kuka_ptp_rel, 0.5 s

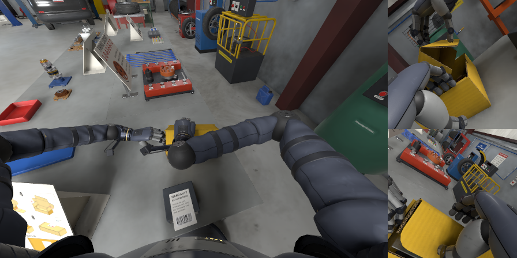R joints 76 10 -96 121 14 -107 100, 470 52 982, 41 2 -91, 91 2 41, 54, tips 15 12 124, 21 82 126, 4 81 126, -12 82 122, -28 84 109. L joints 81 54 -120 84 5 53 55, 485 168 875, 3 -59 -81, -2 81 -59, 55, tips 15 -12 125, 21 -82 125, 4 -83 125, -13 -82 122, -27 -84 109. Torso joints 702. Base. Head 0 49. Camera 127 1 1411, 66 0 -75, 0 -100 0

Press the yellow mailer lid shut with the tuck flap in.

R: PTP_REL {A1 -1.48, A2 0.25, A3 -4.67, A4 -3.78, A5 -5.83, A6 3.74, A7 2.06}
R: GRIP(54.0)
L: GRIP(53.7)
L: SET_middle({middle_x 0.8, middle_y 1.0, middle_z 0.3})
